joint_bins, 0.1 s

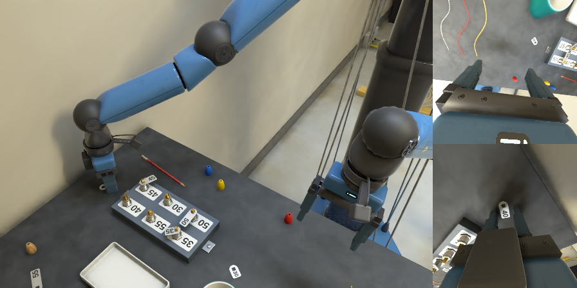R joints 46 46 28 0 -74 -1, 483 -636 862, 0 0 -100, -72 -70 0, 36. L joints -34 26 93 4 -107 -151, 518 -92 1027, 13 -16 -98, -12 -98 15, 94. Torso joints 768. Camera 968 -121 1602, -67 -29 -68, -40 92 0

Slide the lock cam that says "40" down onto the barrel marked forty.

128 129 127 128 129 128 0 128 128 128 128 128 128 255 128
